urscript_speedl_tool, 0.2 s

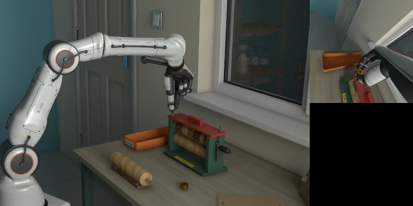R 74 519 1813, 0 100 0, 19 -1 98, 20, tips 21 47 176, 34 86 178, 9 88 178, -14 60 80, -31 59 73. Base. Camera 1485, 0 27 96, 100 -1 0

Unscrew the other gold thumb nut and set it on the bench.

speedl(in_tool([0.045, -0.018, -0.043, 0.00, -0.01, 0.06]), a=5)
rq_move(246)
set_thumb([0.000, 0.000, 0.000])
set_index([0.000, 0.000, 0.000])
set_middle([0.000, 0.000, 0.000])
set_ring([-0.001, 0.007, -0.003])
set_little([0.000, 0.000, 0.000])
set_base([0.000, 0.000, 0.00])
